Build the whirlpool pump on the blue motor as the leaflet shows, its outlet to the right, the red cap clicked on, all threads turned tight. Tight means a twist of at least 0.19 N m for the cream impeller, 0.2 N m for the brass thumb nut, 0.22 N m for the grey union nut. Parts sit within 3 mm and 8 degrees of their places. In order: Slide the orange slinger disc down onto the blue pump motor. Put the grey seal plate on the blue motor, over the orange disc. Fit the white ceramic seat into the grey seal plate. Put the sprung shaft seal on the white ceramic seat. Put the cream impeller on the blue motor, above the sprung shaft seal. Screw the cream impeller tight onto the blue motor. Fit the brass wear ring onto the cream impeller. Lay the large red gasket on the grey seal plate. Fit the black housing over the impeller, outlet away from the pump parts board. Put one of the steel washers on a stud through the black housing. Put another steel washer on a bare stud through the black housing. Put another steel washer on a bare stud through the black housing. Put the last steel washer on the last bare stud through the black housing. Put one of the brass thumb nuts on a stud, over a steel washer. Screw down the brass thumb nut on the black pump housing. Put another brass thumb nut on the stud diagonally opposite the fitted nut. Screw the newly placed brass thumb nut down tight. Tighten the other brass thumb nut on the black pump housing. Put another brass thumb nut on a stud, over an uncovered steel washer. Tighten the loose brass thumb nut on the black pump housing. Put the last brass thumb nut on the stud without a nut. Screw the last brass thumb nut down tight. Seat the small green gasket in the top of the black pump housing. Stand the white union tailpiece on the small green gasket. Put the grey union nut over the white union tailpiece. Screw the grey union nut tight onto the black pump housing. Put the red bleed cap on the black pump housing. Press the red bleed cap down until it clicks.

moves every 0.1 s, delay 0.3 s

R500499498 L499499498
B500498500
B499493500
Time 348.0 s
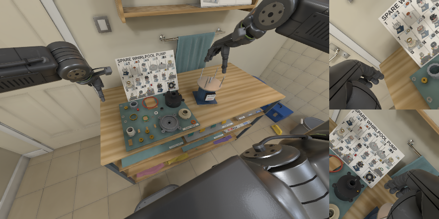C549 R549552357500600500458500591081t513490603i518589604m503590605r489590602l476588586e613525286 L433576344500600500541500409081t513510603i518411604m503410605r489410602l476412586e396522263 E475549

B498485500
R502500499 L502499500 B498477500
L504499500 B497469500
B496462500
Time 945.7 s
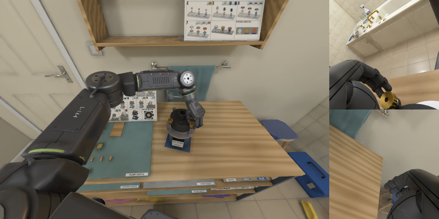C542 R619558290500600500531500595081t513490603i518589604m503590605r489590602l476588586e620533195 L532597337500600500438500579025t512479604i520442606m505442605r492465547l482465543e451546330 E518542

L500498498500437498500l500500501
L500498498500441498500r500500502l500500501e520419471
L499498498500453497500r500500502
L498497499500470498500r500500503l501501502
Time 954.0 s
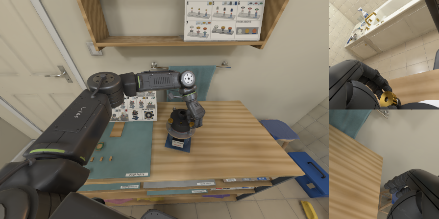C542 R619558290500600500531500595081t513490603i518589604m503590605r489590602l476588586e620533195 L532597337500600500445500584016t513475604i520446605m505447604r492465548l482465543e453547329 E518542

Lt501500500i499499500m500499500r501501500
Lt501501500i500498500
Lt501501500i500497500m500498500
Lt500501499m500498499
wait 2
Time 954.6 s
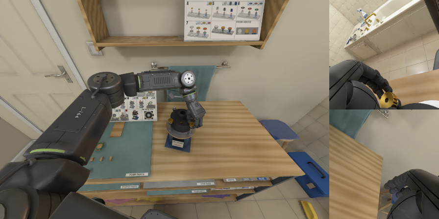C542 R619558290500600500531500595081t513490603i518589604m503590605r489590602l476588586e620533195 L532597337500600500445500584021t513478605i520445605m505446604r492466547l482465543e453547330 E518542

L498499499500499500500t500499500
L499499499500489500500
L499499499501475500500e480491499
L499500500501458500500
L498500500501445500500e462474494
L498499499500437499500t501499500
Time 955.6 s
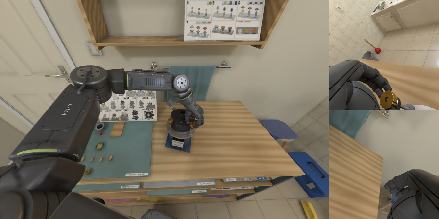C542 R619558290500600500531500595081t513490603i518589604m503590605r489590602l476588586e621533195 L532597337498600502411498546023t513479604i520443605m505444604r492466547l482465543e443540328 E518542

L498497499500464498500
Ll500500501
Lr500500501l500500501
L497499500
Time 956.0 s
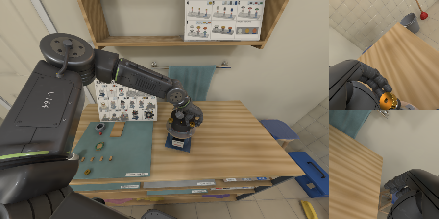C542 R619557290500600500531500595081t513490603i518589604m503590605r489590602l476588586e621533195 L532597337498600501402499483024t513480604i520443605m505444604r492466548l482466544e445519322 E518542

Lr500500502l500500501
Li500499500l501501502
Lm500499500r500501502l501501503
Lt500498500i500502500m500501501r499500505l500501505
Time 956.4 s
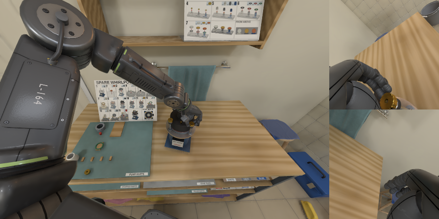C542 R619558290500600500531500595081t513490603i518589604m503590605r489590602l476588586e620533196 L532597337500600500406500465024t513480604i520443605m505443604r492466550l482466545e450509316 E518542

Lt500496500i500504500m500503501l500501504
hold
Lt499499500i500503500m500503500r500500501
Lt501487496i499506498m500506497r500500499l500500499
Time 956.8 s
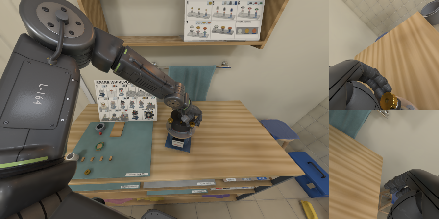C542 R619558290500600500531500595081t513490603i518589604m503590605r489590602l476588586e621533195 L532597337499600500406499465024t513480604i520443605m505443605r492467552l482467548e451509316 E518542

Lt502473490i498513496m499512494r500500497l500500498
L499500499500502500500t504464482i497518493m499517491l501500498
L499500499500511500500l501500498
L500500499500524500500t505465482i497519492m500516492r500500498l501499498
L500500499499542500500t504466484i497518493m500515493r500500498
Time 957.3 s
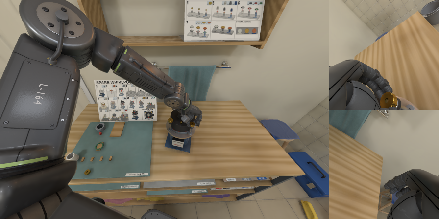C542 R619558290500600500531500595081t513490603i518589604m503590605r489590602l476588586e621533195 L532597337499600500406499465017t513476604i520446605m505447604r492466554l482467549e451509316 E518542

L499500500499558500500t504469486i498516494m499514494r500500498l500500498
L498499499499568499500t504473489i498512496m497511496r500500498l500500498
L497499499498574498500t504479492i499509497m498507497r500500498
L498500499498575498500t502485496i498507498m500504499r500500498l500500498e535549512
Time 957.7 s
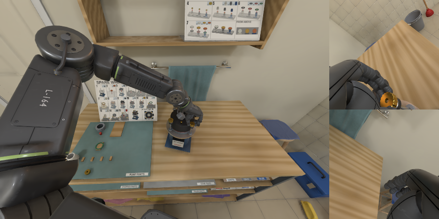C542 R619558290500600500531500595081t513490603i518589604m503590605r489590602l476588586e621533195 L532597337498600501400498491016t512476604i519448605m507448604r492466552l483467547e445519322 E518542

L498500499497573498500t500489497i499506498m501503499r500499498e548531506
L499499498498554498500t498490497l500499498
L499499498498533498500t498489497i498508498
Lt498486496i498509497m500506498r500499499
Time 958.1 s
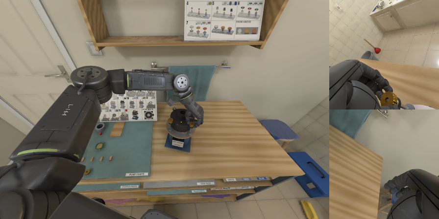C542 R619558290500600500531500595081t513490603i518589604m503590605r489590602l476588586e621533195 L532597337498600502421498561017t515475604i520446605m505447605r492466549l482467545e444542329 E518542

Lt499480493i498512496m500508497l500499499
Lt500478492m500509496
Lr500499499
Lt501483494i498509497m500507497
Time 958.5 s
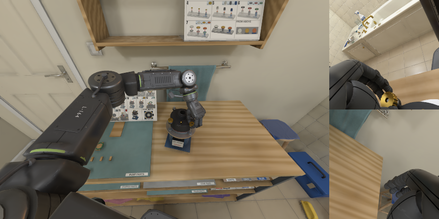C542 R619558290500600500531500595081t513490603i518589604m503590605r489590602l476588586e620533195 L532597337501600500449500586017t514476604i520446605m505447605r492465548l482466543e454546329 E518542

Lt500494498i499503499m500502499
Lt500501500i500499500m500499500r500501501
Lt500501500i500499500m500498500
Lt500502500i500498500m500498500
Lt500502500i500498500m500497500
Li500498500
hold
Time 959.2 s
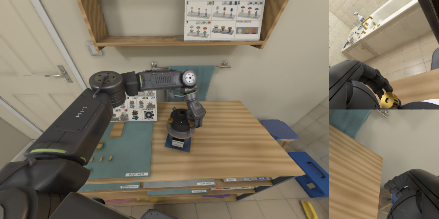C542 R619558290500600500531500595081t513490603i518589604m503590605r489590602l476588586e620533195 L532597337500600500450500586021t513478604i521445605m505445605r492465548l482465542e455546330 E518542

L498500499500498500500m500498500r500500502l500501501
L498500500500486500500t499500500i499499500m500499500r500502503l500502504
L498500500500472500500r500501505l500501503e478493500
L498499500501456500500l501501505
L498499499501444500500r500500503e461476495
L498499498500437500500l501500503
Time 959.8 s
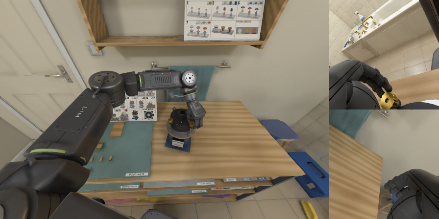C542 R619558290500600500531500595081t513490603i518589604m503590605r489590602l476588586e620533195 L532597337500600500447500585025t513480604i521443605m505442605r492466549l482466544e454546330 E518542

L499499498500434499500r500500502e475450486
L499499498500436498500l500500502
L500498498500439497500e518418470
Re499496500 L499498498500452497500
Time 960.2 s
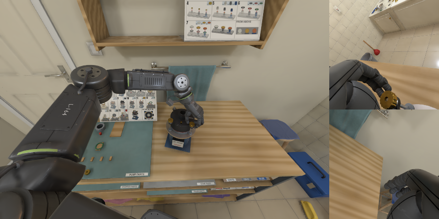C542 R619558290500600500531500595081t513490603i518589604m503590605r489590602l476588586e621533195 L532597337498600501412498547025t513480604i520442605m505442605r492466554l482467548e443540328 E518542

L498497499500470498500
hold
Lt501498500
L497500500500498500500t501499500
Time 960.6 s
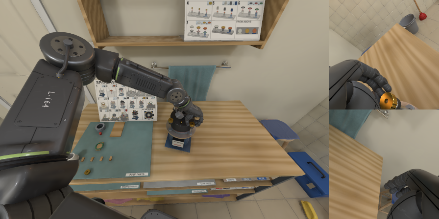C542 R619558290500600500531500595081t513490603i518589604m503590605r489590602l476588586e621533195 L532597337499600501401499484026t512481604i520442605m505442605r492466555l482467550e445519321 E518542

hold
hold
hold
L499499499i500501500
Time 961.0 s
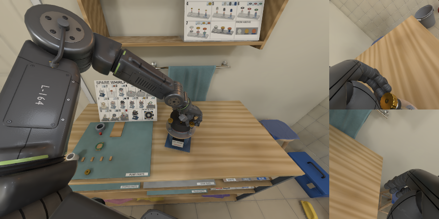C542 R619558290500600500531500595081t513490603i518589604m503590605r489590602l476588586e620533195 L532597337500600500404500472025t513480604i520442605m505442605r492466555l482467550e449512318 E518542

Lt500495500i500505500m500505500
hold
Li500504500
Lt500492498i499503499m500502499l500500499
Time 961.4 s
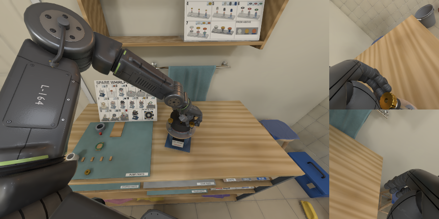C542 R619558290500600500531500595081t513490603i518589604m503590605r489590602l476588586e620533195 L532597337499600500404499472025t513480604i520442605m505442605r492466555l482467550e449511318 E518542

Lt501480493i499508497m499507496r500500498l500500498
Lt503470487i498514495m499513494
L500499499500507500500t503472488i498513495m499512494r500500497l501500498
L500499499500519500500t503470485i498514494m500514493l501500498
L500499500500535500500t503470486m500513494r500500498
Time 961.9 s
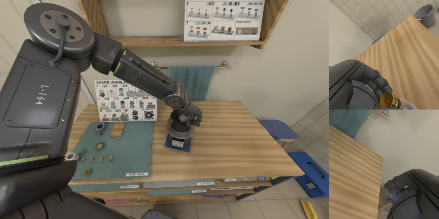C542 R619558290500600500531500595081t513490603i518589604m503590605r489590602l476588586e620533195 L532597337499600500404499472017t513476604i520446605m505446605r492466554l482467549e449512318 E518542

L499499500500550499500t502471487i498512496m500512495r500500498l500500498
L498499500499561499500t502472488i498510496m499511495r500500498l500500498e490576524
L498499500499568499500t502474489i498510497m499510496r500500498
L499499500498571498500t501476490i499510496m499509496r500500498l500500498
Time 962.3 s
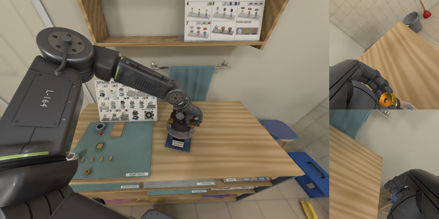C542 R619558290500600500531500595081t513490603i518589604m503590605r489590602l476588586e621533195 L532597337498600501400498492016t513476604i520448604m506447604r492466552l483467547e444520322 E518542

L499499499498571498500t500478491e547537509
L499499499498559498500t499479492i499510497m500508497r499499498l500499498
L499499499498538498500t498479492
L499499498499519499500t499477491i498512496m500510496
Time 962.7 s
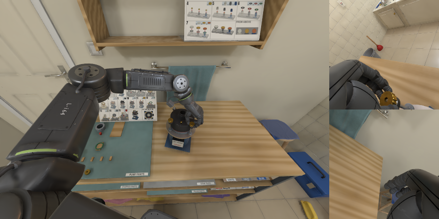C542 R619558290500600500531500595081t513490603i518589604m503590605r489590602l476588586e620533195 L532597337498600502418498557016t515475604i520446605m505447604r492467549l482467545e444541329 E518542

hold
L499499498500503500500
Lt499478491i499511496r500499499l500499500
hold
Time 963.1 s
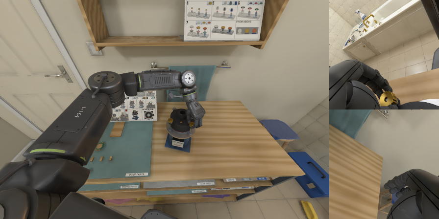C542 R619558290500600500531500595081t513490603i518589604m503590605r489590602l476588586e620533195 L531597337500600500448500585016t514475604i520446605m505446605r491466548l482466543e454547330 E518542

Lt499479492i499510497m500509496r500499500
Lt499489497i499505499m500504498
Lt501500500i499500500m499500500r500501500l500501500
Lt500501500i499499500m500499500r500501500
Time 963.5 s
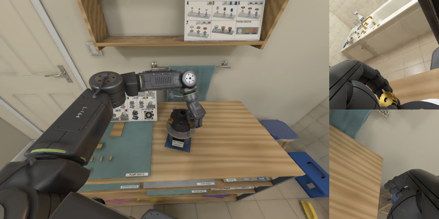C542 R619558290500600500531500595081t513490603i518589604m503590605r489590602l476588586e620533195 L532597337500600500449500586016t514475604i520447605m505446605r491465547l482465543e455547329 E518542

Lt500501500i500498500m500498500
L499499500t500501500i500497500m500497500
Lm500498500
L499499500500491500500t500500499i500499500
L499500499500478500500i500501500
L498500499500462500500e470488499
L498499499501448500500
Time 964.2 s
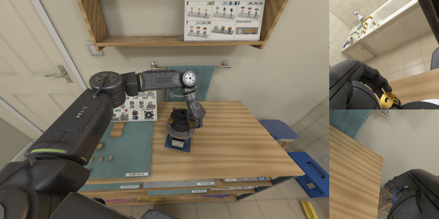C542 R619558290500600500531500595081t513490603i518589604m503590605r489590602l476588586e620533195 L532597337500600500450500586023t514479604i520443605m504443605r492466547l481466543e455547330 E518542

L498498499501439499500
L498498499500434499500e468456488
L499498499500435498500
L500498498500438498500
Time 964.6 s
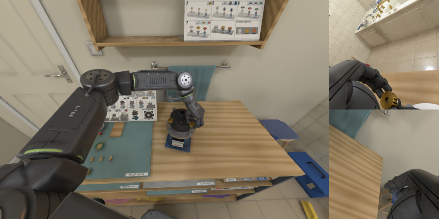C542 R619558290500600500531500595081t513490603i518589604m503590605r489590602l476588586e620533195 L532597337499600501425499567023t514479604i520444605m505443605r492466547l481466543e448544329 E518542

L499498498500446497500e526420468
L498498498500463497500
hold
Lt501498500
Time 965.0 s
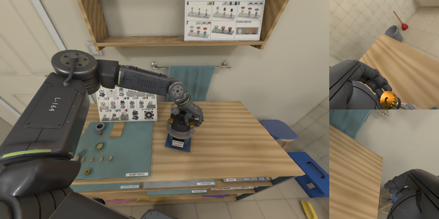C542 R619558290500600500531500595081t513490603i518589604m503590605r489590602l476588586e621533195 L532597337498600501400498504023t514479603i520444605m505443605r492466547l481466543e441529325 E518542

L497499500500497500500
hold
hold
Lt501499500
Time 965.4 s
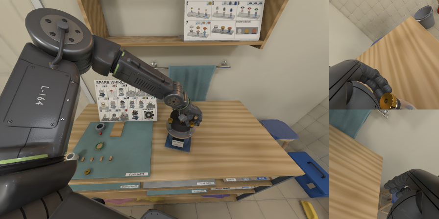C542 R619558290500600500531500595081t513490603i518589604m503590605r489590602l476588586e620533195 L532597337500600500404500472024t513480604i520444605m505443605r492466547l481466543e447513319 E518542

Lt499501501i500503501m501503501r500500508l501501507
Lt499502501m501504501
Lt499500500i500502500m501502500r500500507
Lt500483496i499508497m500506497r500500501l500500501
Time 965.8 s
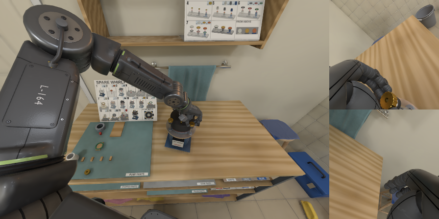C542 R619557290500600500531500595081t513490603i518589604m503590605r489590602l476588586e620533195 L532597337500600500404500472023t514479604i520444605m505443605r492466547l482466543e448512318 E518542

Lt502469488i498514494m499512493r500500497l500500498
Lt504463482i497518492m499516491r500500497
L499499499500504500500t505466483m499515492l501500498
L500499499500514500500t504473489i498516494m499512495r500500498l501499498
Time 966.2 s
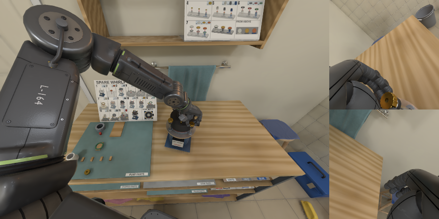C542 R619558290500600500531500595081t513490603i518589604m503590605r489590602l476588586e620533195 L532597337500600500404500472018t513477604i520447605m506447605r492466555l482467550e448512318 E518542

L500499499500528500500t504477491i500514495m499510496r500500498
L499499500500544500500r500500498l500500498
L499500500499557500500t503477491i499513496m500508497r500500498l500500498e488576526
L498499499499566499500t503478492i498512496r500500498
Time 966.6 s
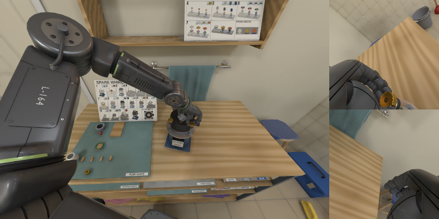C542 R619557290500600500531500595081t513490603i518589604m503590605r489590602l476588586e620533195 L532597337499600501402499478016t512476604i519447605m505448604r492466552l483467547e446514319 E518542

L498499498498570499500t502480493m500507498r500499498l500500498e526555515
L499499498498571498500t501482494i498511496m500506498r500499498l500499498
L499499498498565498500t501484495i498510497m500506498e547527505
L499499498498547498500t501485496i498509497m500505498r500499499
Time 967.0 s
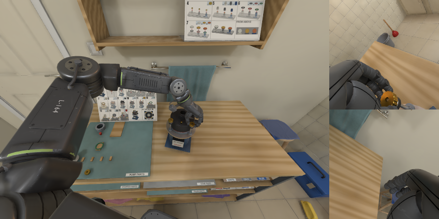C542 R619558290500600500531500595081t513490603i518589604m503590605r489590602l476588586e620533195 L532597337498600502406497534016t514476604i521446605m505448604r492466549l482466545e441535327 E518542

Lt501486496i498510497
Lt501485495i498511497l500499500
Lt500488496i499509497m500504498r499499499
hold
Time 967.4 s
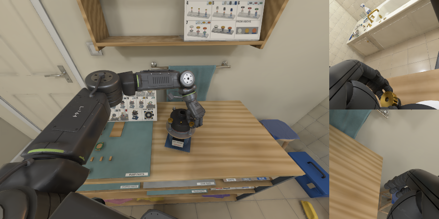C542 R619558290500600500531500595081t513490603i518589604m503590605r489590602l476588586e620533195 L532597337500600500445500583017t514476604i520446605m505448605r492465547l482466543e452546330 E518542

Lt500486496
L498499499t500490497i499506498m500503499
Lt500498500i499501500m500501500
Lt501501500i500499500m500499500
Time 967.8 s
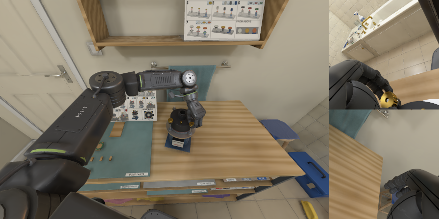C542 R619557290500600500531500595081t513490603i518589604m503590605r489590602l476588586e620533195 L532597337500600500449500586017t513477604i520447605m505448604r491464547l482465543e455546330 E518542

Lt501501500i500498500m500498500
Lt500502500i500498500m500498500
Li500498500m500498500
hold
Li500498500m500498500r500501501
L499500499500496500500r501502503l500500502
L499500499500484500500m500498500r501502505l501502504
L499500500501469500500l501503504
L498499500501453500500l501502504e462483497
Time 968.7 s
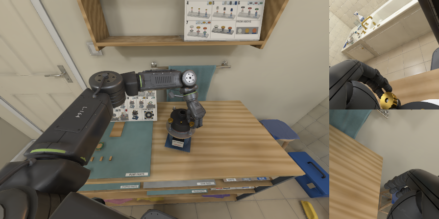C542 R619557290500600500531500595081t513490603i518589604m503590605r489590602l476588586e620533195 L532597337500600500449500586024t513480604i520443605m505444605r491464547l482465543e455546330 E518542

L498499499501442500500r500500502l500501503
L498499499500436499500e464461490
L499499498500434498500r500500502
L499498498500437498500l500500501
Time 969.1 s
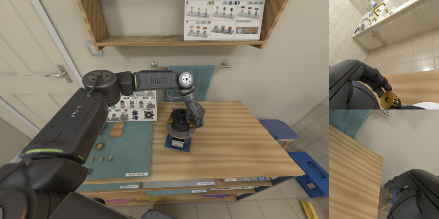C542 R619558290500600500531500595081t513490603i518589604m503590605r489590602l476588586e620533195 L532597337499600501430499571025t513480604i520442605m505442605r492466552l482467547e449545329 E518542

L500498498500441497500r500500502e520419470
L498498498499456497500
L497498499500473498500
L497498499t500499500
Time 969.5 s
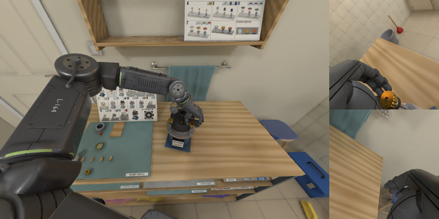C542 R619558290500600500531500595081t513490603i518589604m503590605r489590602l476588586e621533195 L532597337498600501401498511026t513480604i520442605m505442605r492466554l482467549e441531326 E518542

hold
L498499500500499500500
hold
hold
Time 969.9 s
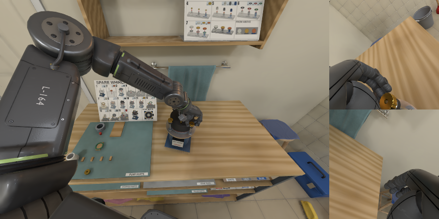C542 R619558290500600500531500595081t513490603i518589604m503590605r489590602l476588586e620533195 L532597337500600500404500473026t513480604i520442605m505442605r492466555l482467550e447513319 E518542

hold
Lt500498500i500502500m500501501
Lt500495500i500505500m500504501
hold
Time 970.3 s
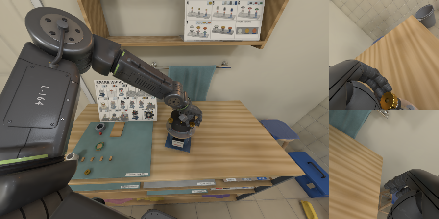C542 R619558290500600500531500595081t513490603i518589604m503590605r489590602l476588586e620533195 L532597337500600500404500472025t513480604i520442605m505442605r492466555l482467550e448513318 E518542

Lt500498499i500501499m500501499
Lt501485496i499506498m500505497r499500499l500500499
Lt502472489i498513495m500511494r500500497l501500498
Lt504464482i497518493m499516492
L500500499500509500500l501500498
L500500499500521500500t504465482i497518493m499516493r500500498l501500498
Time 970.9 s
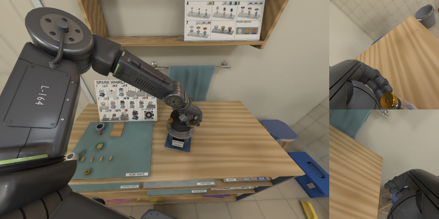C542 R619558290500600500531500595081t513490603i518589604m503590605r489590602l476588586e620533195 L532597337500600500404500472020t513477604i520445605m505445605r492466555l482467550e448513318 E518542

L500499500500538500500t504467483m501514493r500500498
L499499500500553500500t504469485i497515495m502512495r500500498l500500498
L499499500499563499500t503473488i497511496m502509496r500500498l500500498e498574523
L499499500499569499500t501478491i497509497m500507497r499500498
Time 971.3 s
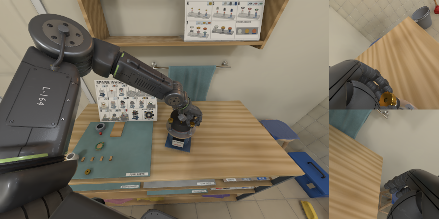C542 R619558290500600500531500595081t513490603i518589604m503590605r489590602l476588586e621533195 L532597337499600500402499478015t513475604i520447604m503448604r492466552l483467547e445517321 E518542

L499500499498571498500t499484494i498508497m500505498r499500498l500499498e534544511
L499500499498570498500t497487496i498507498m501504499
L499499498498555498500t497489497i498507498m501504499r500499499
L499499498498535499500t498486496i498510498m501506498r500499499l500499499
